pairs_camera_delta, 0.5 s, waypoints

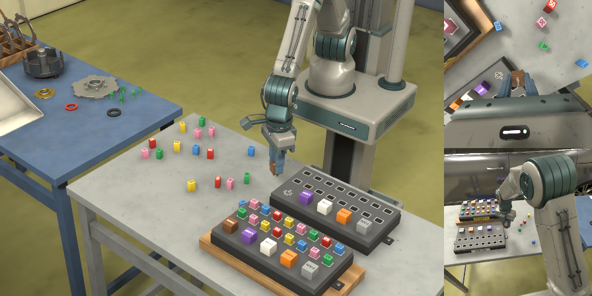R 142 46 1723, 0 83 56, -33 -53 78, 26. Camera 1107, 0 -82 -57

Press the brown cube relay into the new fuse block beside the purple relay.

position x=+21 y=+14 z=-30 rotation rx=-0.1 ry=+35.2 rz=+23.8 grip=-26
